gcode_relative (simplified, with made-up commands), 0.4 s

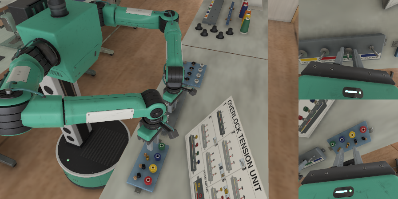R 625 -320 160, 0 -1 -100, -24 -97 1, 27. L 610 -25 54, -1 0 -100, -24 -97 0, 25. Base. Camera 799 -753 848, -28 66 -70, 93 37 -2

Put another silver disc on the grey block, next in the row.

T2 G91 G1 X0.1 Y-0.3 Z-8.1 A0.0 B0.0 C0.0 S18.6
